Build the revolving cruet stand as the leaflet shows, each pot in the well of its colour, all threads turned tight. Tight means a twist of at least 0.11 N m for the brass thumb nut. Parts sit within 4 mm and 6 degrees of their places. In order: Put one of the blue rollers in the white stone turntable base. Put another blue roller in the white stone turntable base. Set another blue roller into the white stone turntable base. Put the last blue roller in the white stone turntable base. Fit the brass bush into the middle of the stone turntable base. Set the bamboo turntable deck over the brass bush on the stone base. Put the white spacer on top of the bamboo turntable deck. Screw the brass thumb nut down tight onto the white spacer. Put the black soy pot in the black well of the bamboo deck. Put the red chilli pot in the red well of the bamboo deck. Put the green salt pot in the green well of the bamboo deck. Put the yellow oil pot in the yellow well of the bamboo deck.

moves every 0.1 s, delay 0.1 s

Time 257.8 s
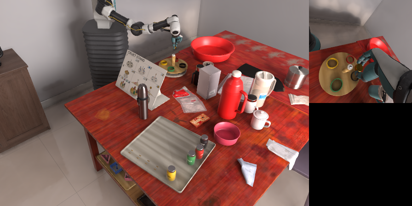C539 R542726699500600500524500597023t515527624i524564625m506565626r490543556l478542551e469690708

R496519507500494500500
R497510504
hold
hold
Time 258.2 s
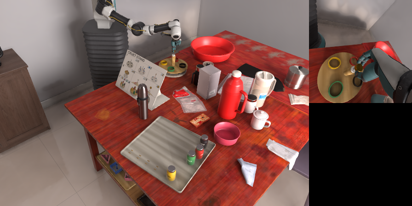C539 R541734703500600500514500599023t515527624i524564625m506565626r490543556l478542551e470692711

hold
R500501502
R501504502
R500506502499500499500
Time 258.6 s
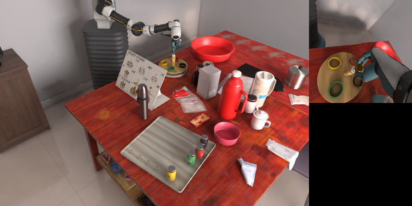C539 R541736703500600500514500599023t515527624i524564625m506565626r490543556l478542551e470691711

R499506501
R498507501
R498506501
hold
